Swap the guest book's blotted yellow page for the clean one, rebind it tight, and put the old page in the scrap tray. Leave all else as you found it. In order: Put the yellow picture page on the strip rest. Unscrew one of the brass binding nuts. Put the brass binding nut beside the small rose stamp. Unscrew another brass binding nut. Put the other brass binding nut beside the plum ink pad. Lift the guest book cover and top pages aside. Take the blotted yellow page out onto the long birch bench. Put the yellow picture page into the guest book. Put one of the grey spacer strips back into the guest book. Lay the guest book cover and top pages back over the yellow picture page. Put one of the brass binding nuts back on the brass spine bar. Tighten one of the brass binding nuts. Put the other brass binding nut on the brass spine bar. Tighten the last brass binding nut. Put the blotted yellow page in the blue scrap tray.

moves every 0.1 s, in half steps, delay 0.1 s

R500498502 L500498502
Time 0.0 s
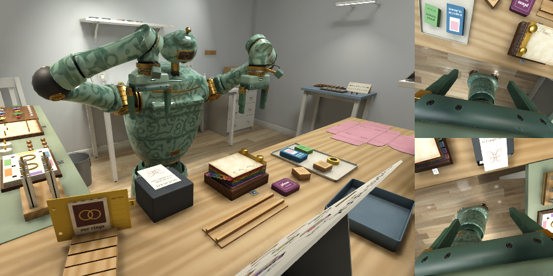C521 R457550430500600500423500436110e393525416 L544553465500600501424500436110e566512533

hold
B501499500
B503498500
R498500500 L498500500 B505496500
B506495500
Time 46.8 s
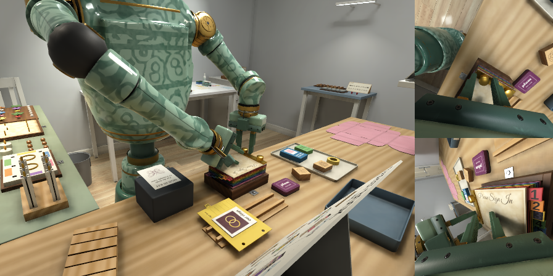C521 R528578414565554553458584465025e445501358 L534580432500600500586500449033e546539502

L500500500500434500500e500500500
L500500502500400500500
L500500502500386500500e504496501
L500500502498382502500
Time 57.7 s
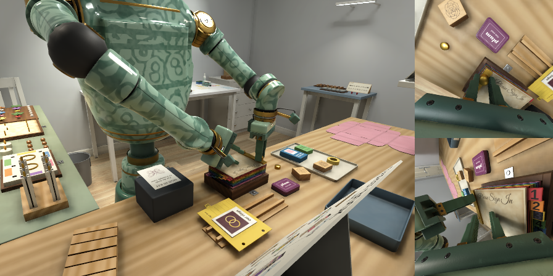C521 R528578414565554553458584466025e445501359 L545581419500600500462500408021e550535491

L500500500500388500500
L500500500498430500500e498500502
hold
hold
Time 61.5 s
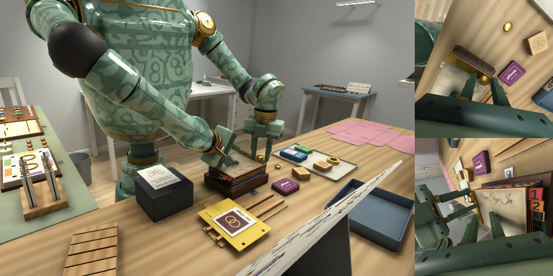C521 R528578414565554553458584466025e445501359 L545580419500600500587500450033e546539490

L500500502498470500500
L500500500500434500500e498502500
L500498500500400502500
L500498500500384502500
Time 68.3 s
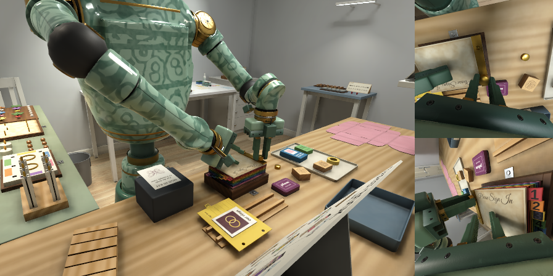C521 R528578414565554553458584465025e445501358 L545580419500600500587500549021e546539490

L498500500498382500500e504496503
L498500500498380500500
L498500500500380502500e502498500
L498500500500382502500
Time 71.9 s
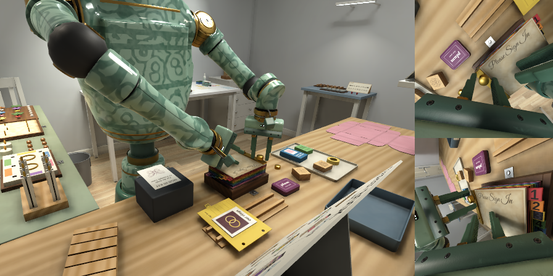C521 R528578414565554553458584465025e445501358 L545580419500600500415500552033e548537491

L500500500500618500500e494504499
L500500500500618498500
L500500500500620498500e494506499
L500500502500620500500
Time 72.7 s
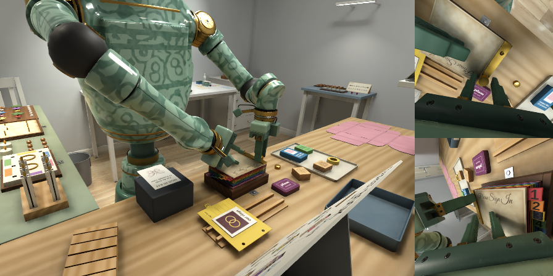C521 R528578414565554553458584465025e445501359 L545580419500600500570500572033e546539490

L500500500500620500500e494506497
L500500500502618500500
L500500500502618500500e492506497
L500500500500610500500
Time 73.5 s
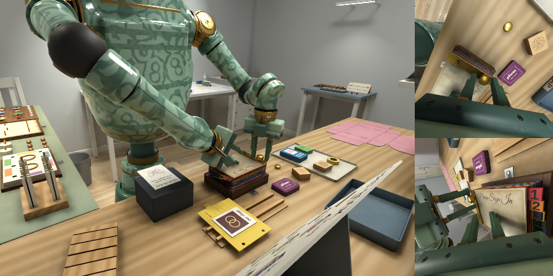C521 R528578414565554553458584465025e445501359 L545580419500600500587500450033e545540490

L500500502500488500467
L500500502498470500500
L500500500498434500500
L500500500500400500500e502498500
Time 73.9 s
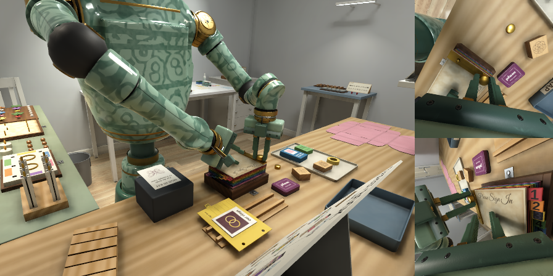C521 R528578414565554553458584466025e445501359 L545580419500600500594500466021e545539490

L500500502500384500500
L500500502500382500500e504498501
L500500502500382502500
L500500500500380502500e504496501
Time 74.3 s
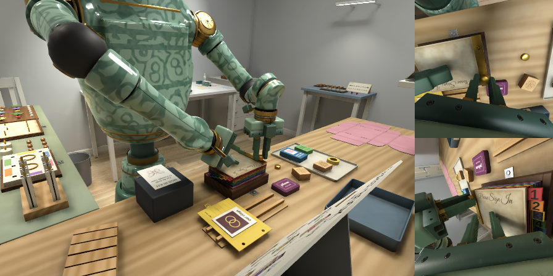C521 R528578414565554553458584466025e445501358 L545580419500600500587500548021e546539490

L498500500500380500500
L498500500500382500500e502496500
L498500500498382502500
L498500500498382500500
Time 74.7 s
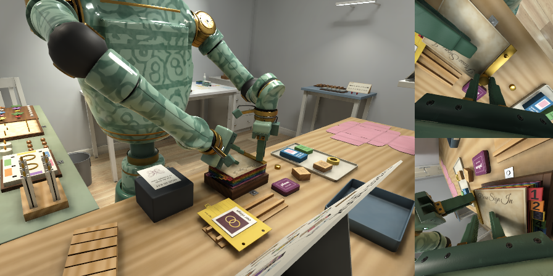C521 R528578414565554553458584465025e445501359 L545580419500600500516500599021e547537490

L498500500500382500500e504498501
L498500500500380502500
L498500500498380502500e502498502
L498500500498380502500
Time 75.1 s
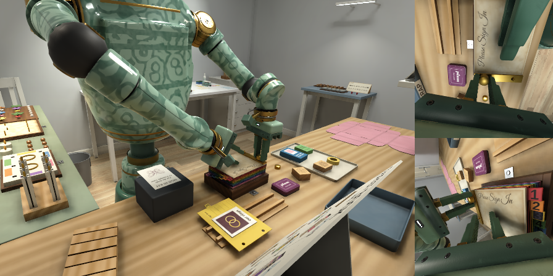C521 R528578414565554553458584465025e445501359 L545580419500600500433500574021e548537491

L498500500498382502500e502498500
L498500498500382500500
L500500498500380500500
L500500498498380502500e502498500
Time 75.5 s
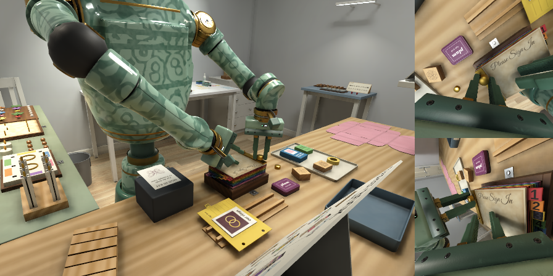C521 R528578414565554553458584465025e445501358 L545580419500600500400500494021e550535490

L500500500498382500500
L500500500498382500500
L500500500498380502500e502498500
L500500500500382502500
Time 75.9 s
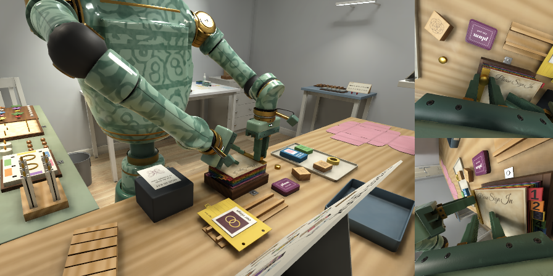C521 R528578414565554553458584466025e445501358 L545580419500600500442500418021e550534491

L500500500500382500500
L500500500498388500500e502498502
L500500500498430500500
L500500500500476500500
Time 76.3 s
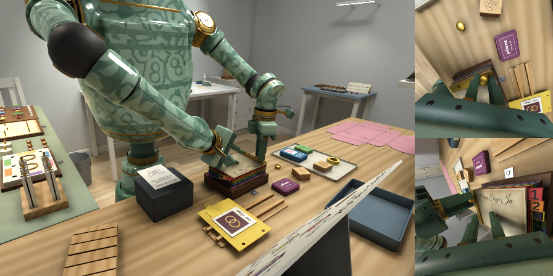C521 R528578414565554553458584466025e445501358 L545580419500600500521500402021e551534491

hold
hold
L500500500500512500512
L500500500500530500500
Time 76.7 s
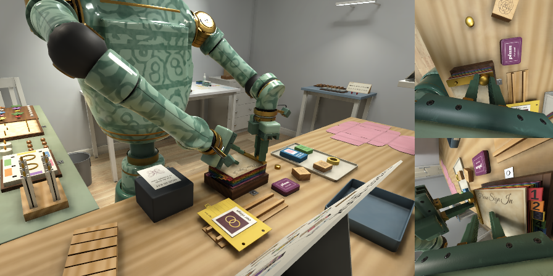C521 R528578414565554553458584466025e445501358 L545580419500600500525500403021e551534491

L500500500500564500500
L500500500500598500500e494506501
L500498500500612500500
L500498502500616500500
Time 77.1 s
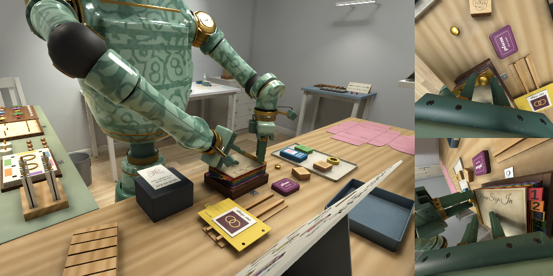C521 R528578414565554553458584466025e445501359 L545580419500600500469500405033e550534491

L502498500500616498500e494506499
L500500500500616498500
L498500500500616500500
L500500500502616500500e494506499
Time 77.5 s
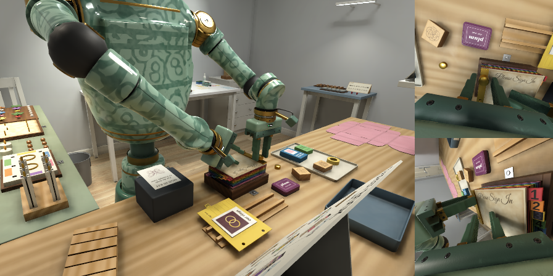C521 R528578414565554553458584466025e445501359 L545580419500600500407500463033e550535491

L500500500500616498500
L498500500500616498500
L500498502500616498500e496506499
L502498500500616500500
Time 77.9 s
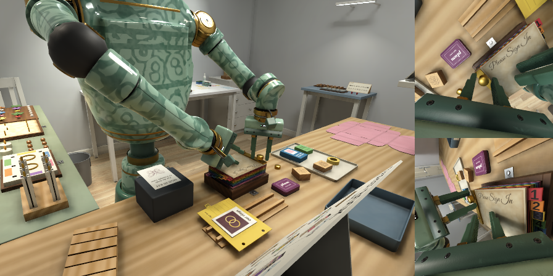C521 R528578414565554553458584465025e445501359 L545580419500600500412500548033e548536491

L500500500502616500500e494506497
L500500500500616498500
L500500500500616498500e494506499
L500500502500616500500
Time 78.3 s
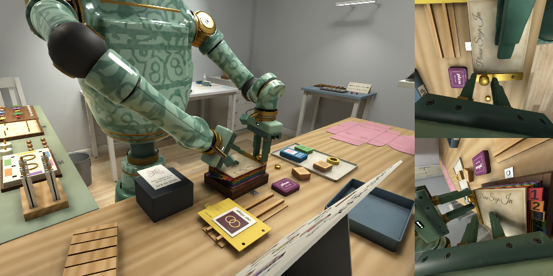C521 R528578414565554553458584466025e445501359 L545580419500600500480500598033e547538490

L498500502500614500500e494506499
L500498500500614498500
L500498500500616498500e494506497
L500500500500618500500
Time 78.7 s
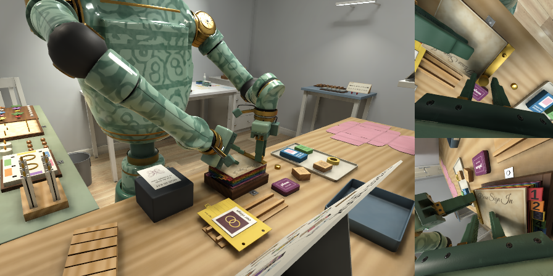C521 R528578414565554553458584465025e445501358 L545580419500600500562500578033e546539490

L498500500500616500500e492506497
L500500500500614498500
L500500500500616498500e494506497
L500500500502608500500
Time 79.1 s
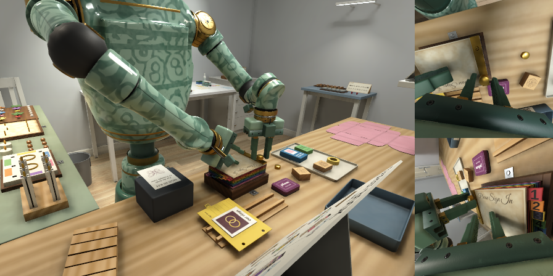C521 R528578414565554553458584465025e445501358 L545580419500600500600500502033e545540490

L500498500502568500500
L500498500500524500500
L500500502
hold
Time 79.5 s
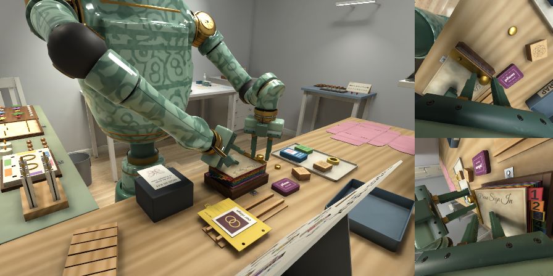C521 R528578414565554553458584466025e445501358 L545580419500600500592500462033e545540490

hold
hold
L500500500500488500467
L500500500500470500500e496502499
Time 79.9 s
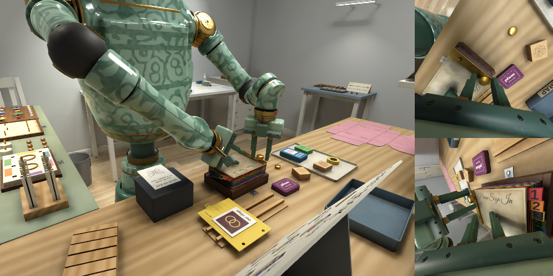C521 R528578414565554553458584466025e445501358 L545580419500600500594500465025e545540490

L500498500500434500500
L500498500500400500500
L500498500498386500500e504496503
L500498500498382500500
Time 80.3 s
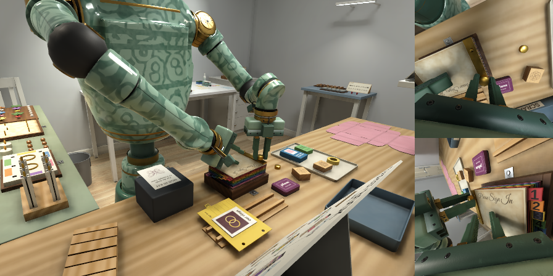C521 R528578414565554553458584466025e445501359 L545580419500600500596500530021e546539490

L500498500500382500500e504498501
L500498500500382502500
L500498500498382500500e504496501
L500500500498382500500
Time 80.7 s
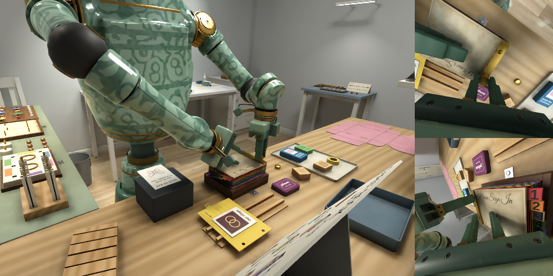C521 R528578414565554553458584466025e445501358 L545580419500600500537500593021e547538490

L500500500500382500500
L500500500500382502500e504496501
L500500500498382502500
L500500500500382500500e502498500
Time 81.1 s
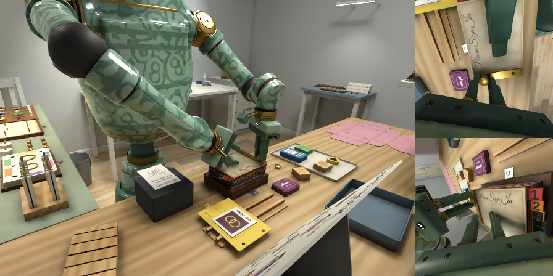C521 R528578414565554553458584465025e445501359 L545580419500600500451500587021e548537491

L500500500500382500500
L500500500498380500500
L500500500498382500500e504498503
L500500500500382500500
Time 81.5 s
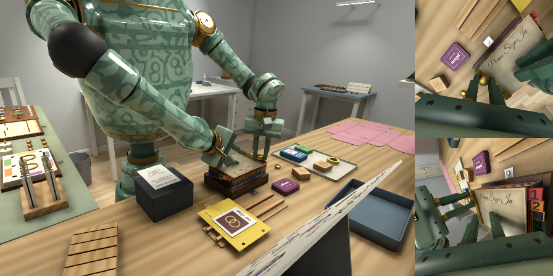C521 R528578414565554553458584465025e445501358 L545580419500600500401500517021e549536491

L500500500500382502500e502498500
L500500500498382502500
L498500502498382500500
L498500500500382500500e502496500
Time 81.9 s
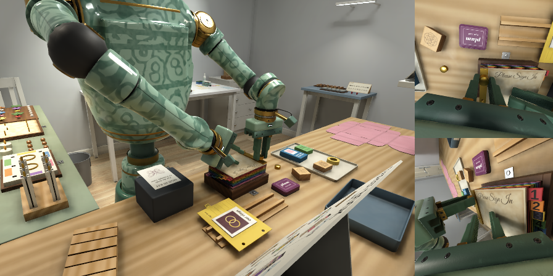C521 R528578414565554553458584466025e445501358 L545580419500600500425500434021e550535491

L500500500500382502500
L500500500500390502500
L500500500500432500500
L500500500500476500500
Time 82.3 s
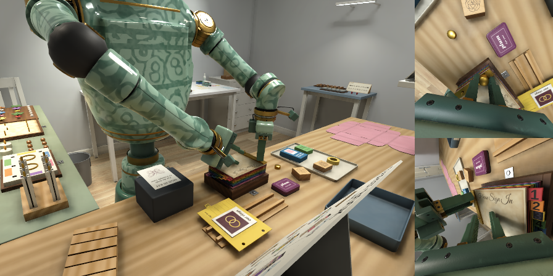C521 R528578414565554553458584465025e445501359 L545580419500600500489500401021e551533491

L498496500
L500492502e498504500
L500492500e498504500
hold
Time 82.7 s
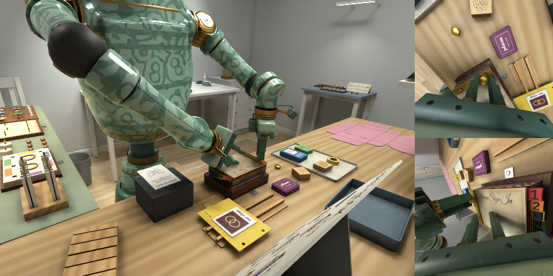C521 R528578414565554553458584466025e445501359 L545579419500600500491500400021e551534491

hold
hold
R497486495 L503482505500506500500
R493472489500498498500 L507468507500516500500
R482474467507492493500 L512474512500550500500
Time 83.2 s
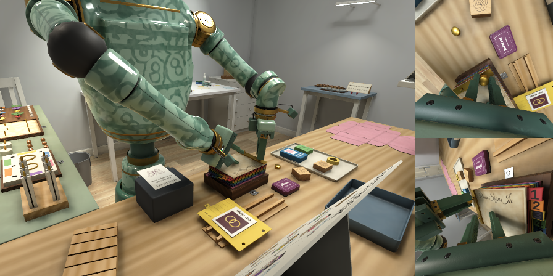C521 R528576413565554553458584465026e444498357 L545576420500600500487500401021e553532491

R470486443516486488500 L518488517500584500500e502500516
R463494432520484485500e476496483 L522498519500602500500e495508520
R459496430520482485500e457530478 L525502522500606498500e495508522
R457496429520482485500e452544481 L525504522500606498500e493508521
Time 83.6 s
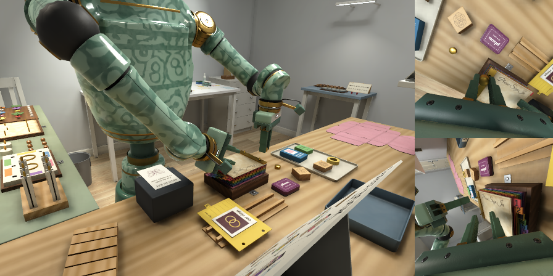C521 R521573401564541565470591472026e439496354 L549574423499600500431499428021e553532495

R459500432518484486500e463546491 L525508522500606498500e491510519
R470518451513488492500e479554505 L525524522502606498500e485518520
R485536474509492495500e494560517 L527544522502604498500e477524519
R497546492505496497500e505558525 L525570522500598500500
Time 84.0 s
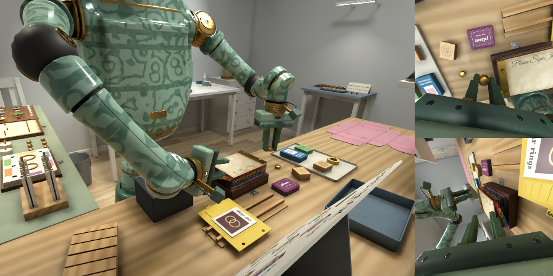C521 R514575389559528576480596480026e434508354 L555578428499600500400499499021e549536499

R502544502 L524590519500588498500
R501526504 L514584512498562498500
L509566507498536498500
L504544503500518498500
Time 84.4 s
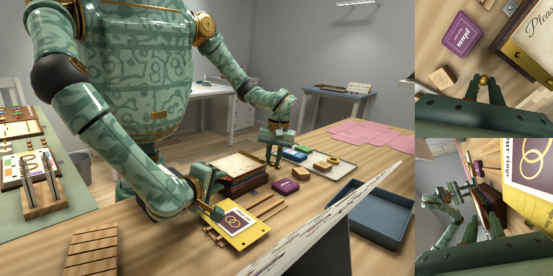C521 R514583388558527577481596481026e435514357 L559594431499600500413499549021e544541502

R500500502 L500526502
L500510500
hold
hold
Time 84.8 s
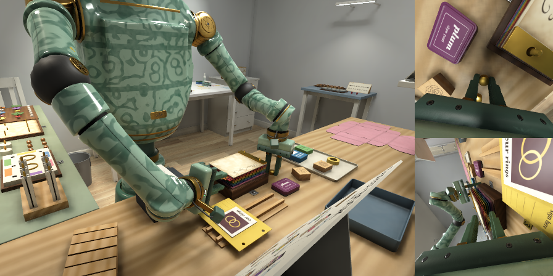C521 R513583388558527577481596481026e435514358 L560600432500600500417500556021e542543501

hold
hold
L500502500498500500512
hold
L500502500500498500500
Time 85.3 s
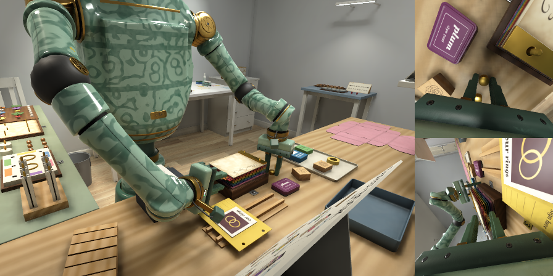C521 R514583388558527577481596481026e435514358 L560601432500600500417500556033e542543502

hold
L498498500
L498480502
L498458502500496500500
